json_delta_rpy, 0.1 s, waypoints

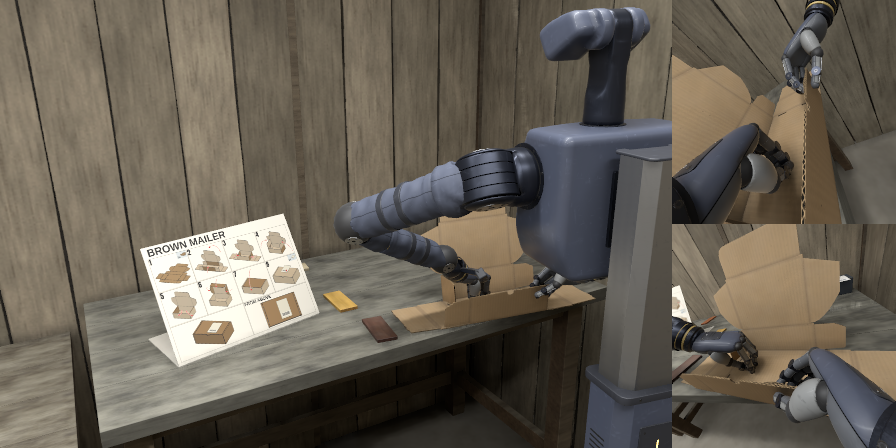R 378 -102 860, -2 79 -62, 100 3 0, 5, tips 16 39 123, 21 59 125, 4 59 124, -12 59 121, -27 59 109. L 441 28 817, 8 -19 -98, -43 88 -20, 0, tips 13 -47 122, 20 -51 125, 4 -51 125, -12 -51 122, -27 -53 110. Base. Camera -893 744 1522, 93 -22 -30, -24 -97 -4

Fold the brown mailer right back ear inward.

{"right": {"position": {"x": -0.5, "y": -1.9, "z": 0.0}, "rotation": {"roll": 0.1, "pitch": 0.1, "yaw": 0.0}, "grip": 0.01, "thumb": {"thumb_x": 4.3, "thumb_y": 13.7, "thumb_z": -4.9}, "index": {"index_x": -0.9, "index_y": -8.3, "index_z": -2.1}, "middle": {"middle_x": -0.1, "middle_y": -4.2, "middle_z": -2.1}, "ring": {"ring_x": 0.0, "ring_y": -0.2, "ring_z": -0.1}, "little": {"little_x": -0.8, "little_y": -0.1, "little_z": 0.7}}, "left": {"position": {"x": 0.7, "y": 0.4, "z": -13.5}, "rotation": {"roll": 0.1, "pitch": 0.1, "yaw": 0.0}, "grip": 0.01, "thumb": {"thumb_x": 4.3, "thumb_y": -14.8, "thumb_z": -6.7}, "index": {"index_x": 0.2, "index_y": 11.5, "index_z": -4.5}, "middle": {"middle_x": -0.3, "middle_y": 5.5, "middle_z": -2.2}, "ring": {"ring_x": 0.0, "ring_y": -0.9, "ring_z": 0.0}, "little": {"little_x": 0.1, "little_y": 0.0, "little_z": 0.0}}}
